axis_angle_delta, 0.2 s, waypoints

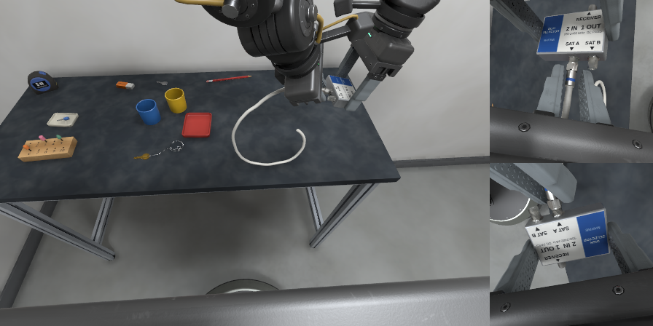R 490 -228 1045, -1 22 -98, 100 0 -1, 74. L 484 -171 1052, 34 -54 -77, -87 13 -48, 18. Camera 121 -4 1343, 57 -3 -82, -6 -100 0

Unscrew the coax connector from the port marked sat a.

right position: 0.1 0.0 0.0; rotation: 0.98 -0.06 -0.18 0.1; gripper: 6.5
left position: 0.0 -0.3 -0.1; rotation: -0.02 -0.97 -0.23 26.2
